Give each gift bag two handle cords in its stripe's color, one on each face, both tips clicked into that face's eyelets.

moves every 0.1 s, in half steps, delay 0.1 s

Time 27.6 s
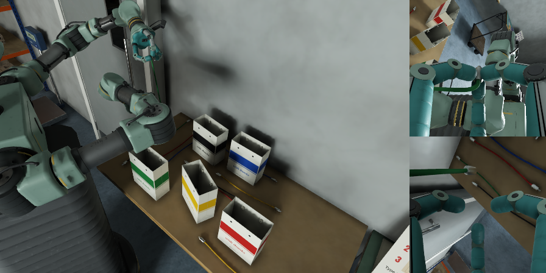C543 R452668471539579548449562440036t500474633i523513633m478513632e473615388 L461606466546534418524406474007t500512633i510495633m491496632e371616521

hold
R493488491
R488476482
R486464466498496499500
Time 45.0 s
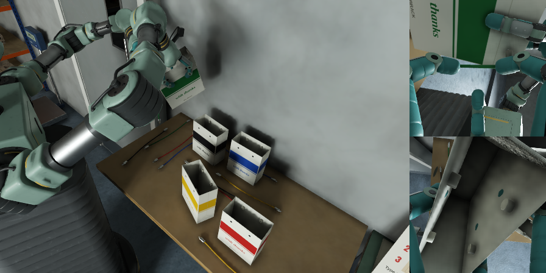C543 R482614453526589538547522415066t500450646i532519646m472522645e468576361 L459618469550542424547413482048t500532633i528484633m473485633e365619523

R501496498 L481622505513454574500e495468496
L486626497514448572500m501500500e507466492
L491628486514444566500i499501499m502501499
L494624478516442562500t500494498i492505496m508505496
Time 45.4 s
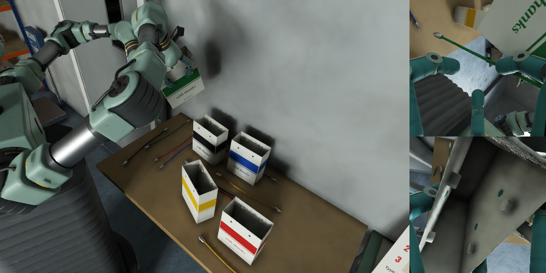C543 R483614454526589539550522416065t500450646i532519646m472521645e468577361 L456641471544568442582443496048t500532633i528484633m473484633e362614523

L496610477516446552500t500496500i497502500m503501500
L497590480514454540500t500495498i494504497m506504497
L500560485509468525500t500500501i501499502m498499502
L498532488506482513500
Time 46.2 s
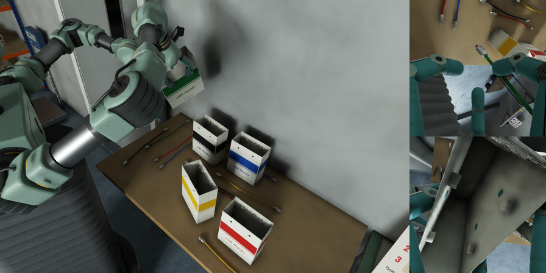C543 R483614454526589539550522416065t500450646i532519646m472521645e468577361 L455663468535586464593472524040t500528633i524486633m476486633e371609520

hold
L503502493502500501500
L506510490
L512522486503500503500
L519532484t500495500i497502500m504502500
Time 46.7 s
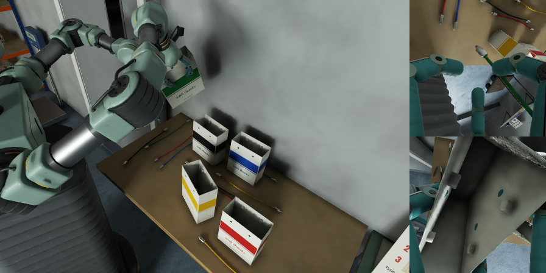C543 R483614454526589539550522416065t500450646i532519646m472521645e468577361 L456664468535587464593472524040t500528633i524486633m476486633e372609519

L525538482503500503500i496503500
L526540478505500504500t500495500i496503500m505502500
L525538480t500497500i496503500m505502500
L521534480504500501500t500497500i496502500m504503500
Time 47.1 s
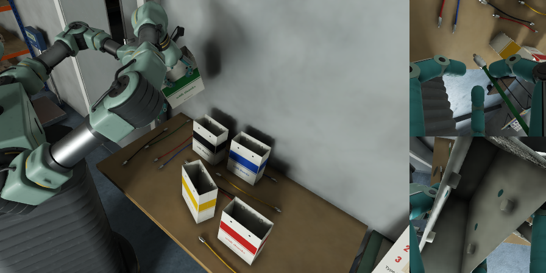C543 R483614453526589539550522416065t500450646i532519646m472521645e468577361 L460671465533588466594474523031t500523633i521488633m479488633e378611517

L514524486t500497500i496502500m504503500
L506512491502498501500t500497500i495502500m504503500
L501502496t500496500i496502500m505502500
Lt500496500i496503500m505502500
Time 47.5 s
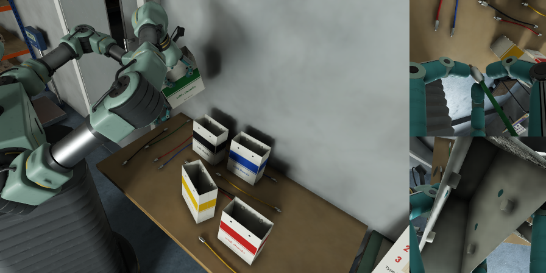C543 R483614453526589539550522416065t500450646i532519646m472521645e468577361 L463676463532589467594475523021t500520633i516491633m484491633e382613516

Lt500496500i496503500m505503500
Lt500496500i496503500m505503500
Lt500496500i495502500m505503500
Lt500501500i495502500m500500499
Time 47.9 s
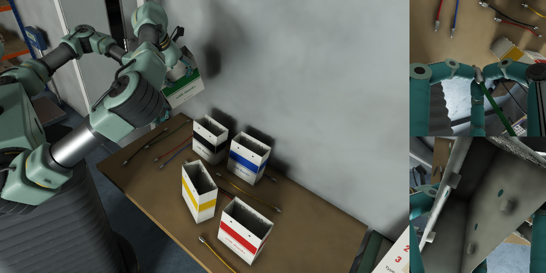C543 R483614453526589539550522416065t500450646i532519646m472521645e468577361 L463676463532589468594475524011t500515633i511494633m490494633e382613516

Lt500494495i491505493m509506492
Lt500487490i484509485m517511483
Lt500484488i483510482m520512481
Lt500487492i487508487m516510486
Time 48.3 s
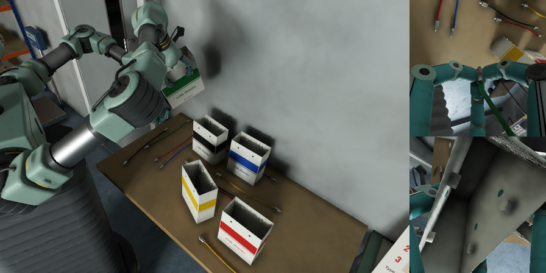C543 R483614453526589539550522416065t500450646i532519646m472521645e468577361 L463676463532589468594475524007t500514632i508495632m491494632e382613516

Lt500488492
hold
Lm516511486
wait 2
Ri500492499m499493499
L498498499
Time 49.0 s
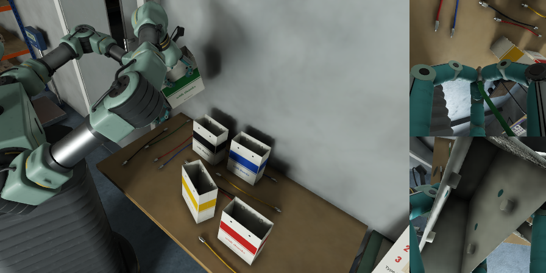C543 R483614453526589539550522416065t500450646i532519646m472521645e468577361 L463676463532589468594475524007t500514632i508495632m491494632e382613516

hold
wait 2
L493490506501506496500
L488480519499512491500
L477460540499524482500
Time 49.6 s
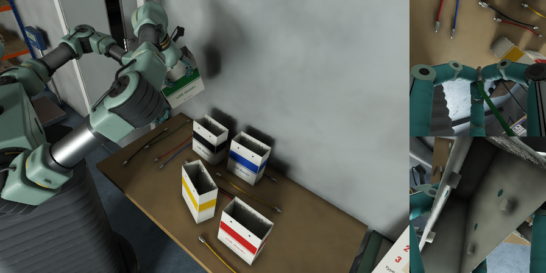C543 R483614453526589539550522416065t500450646i532519646m472521645e468577361 L462675464532589467594474522007t500514632i508495632m491494632e382613516

L468442563497534475500
L462422578499546465500
L462408584501554455500t500487491i486510486m516512485
L474398571505560446500t500485489i484511483m518514482
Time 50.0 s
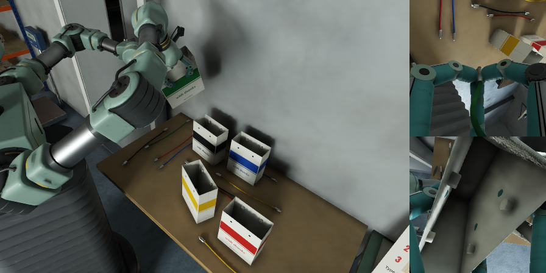C543 R483614453526589539550522416065t500450646i532519646m472521645e468577361 L458665475538583459591459503007t500514632i508495632m491494632e370614521

L489392554508564438500t500484488i482512481m520515480
L504386532512568434500t500483487i481512479m521515478
L517382517515568426500t500482487i479512479m523514478
L522380509519566421500e507502499
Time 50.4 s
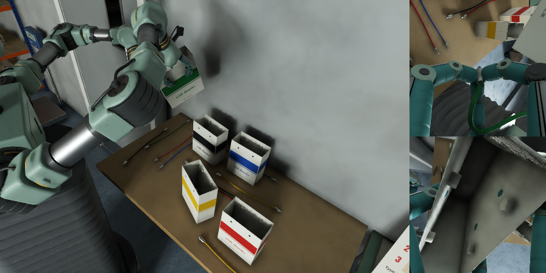C543 R482614454526589539550522416065t500450646i532519646m472521645e468577361 L456647484548569446566431470007t500514632i508495632m491494632e359617524

L523380507520560418500
L525382503522554418500
L525388497521548420500
L530398484522540425500
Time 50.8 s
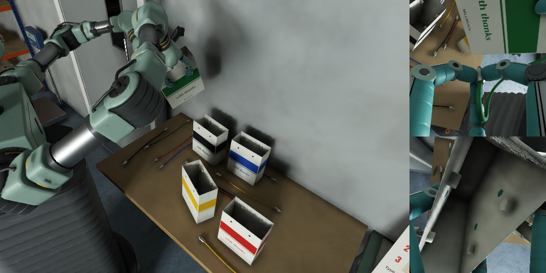C543 R483614453526589539550522416065t500450646i532519646m472521645e468577361 L461626486555551434513417446006t500513632i508495632m491494633e360617524

L535408471521534433500t500483488i480512480m522514479
L541418458520528439500t500487491i484509486m518511485
L544426451519522447500
L541432447518518451500
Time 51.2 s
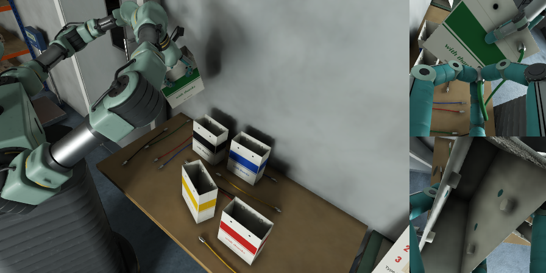C543 R483614454526589539550522416065t500450646i532519646m472521645e468577361 L467610481558537428469428438006t500513632i508495632m491494633e367617522

L537436450516516455500
L529448460514512465500
L520462471510508474500
L511478483506504485500
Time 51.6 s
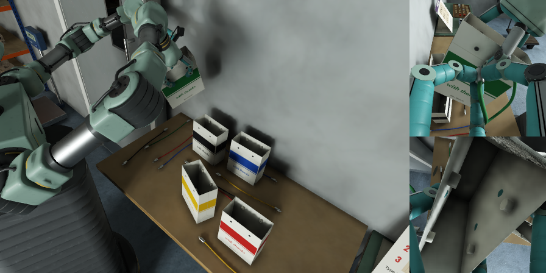C543 R483614453526589539550522416065t500450646i532519646m472521645e468577361 L474600474560529425447444436006t500513632i508495632m491494633e375616519

hold
L500496494
hold
hold
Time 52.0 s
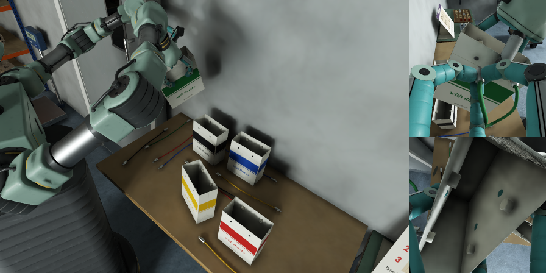C543 R483614454526589539550522416065t500450646i532519646m472521645e468577361 L475598472560527425444448436006t500513632i508495632m491494633e377616518

hold
hold
L499498493
hold
